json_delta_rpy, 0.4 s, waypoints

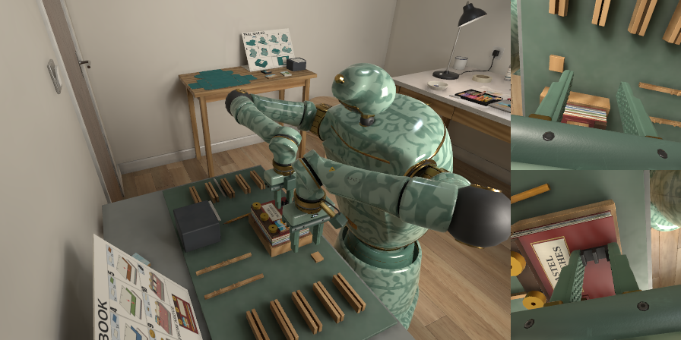R 418 -40 84, 0 0 -100, -100 -1 0, 28. L 473 169 129, 0 -1 -100, 100 -1 0, 50. Base. Camera 799 627 699, -33 -77 -54, -91 41 -2

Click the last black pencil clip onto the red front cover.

{"right": {"position": {"x": -0.6, "y": -0.3, "z": 3.7}, "rotation": {"roll": 0.0, "pitch": 0.2, "yaw": 0.0}, "grip": 0.39}, "left": {"position": {"x": 0.4, "y": -0.2, "z": 0.3}}}
